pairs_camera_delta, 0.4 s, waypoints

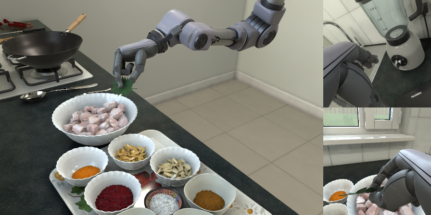R -96 -59 785, -21 97 -14, -97 -23 -13, 0, tips 15 39 124, 21 54 124, 5 44 67, -12 42 59, -27 39 54. L 298 200 172, -14 89 43, 23 -40 89, 96, tips 15 12 123, 26 -105 124, 5 -106 125, -16 -106 122, -40 -102 103. Camera 508, 2 -87 -50

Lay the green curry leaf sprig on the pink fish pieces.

R: position x=-61 y=+31 z=+35 rotation rx=-2.7 ry=-2.0 rz=+4.8 grip=+1 thumb thumb_x=+1 thumb_y=+9 thumb_z=-3 index index_x=-1 index_y=-7 index_z=-3 middle middle_x=+0 middle_y=+1 middle_z=-4 ring ring_x=+0 ring_y=+2 ring_z=-3 little little_x=+0 little_y=+1 little_z=-2 | L: position x=+0 y=+0 z=+0
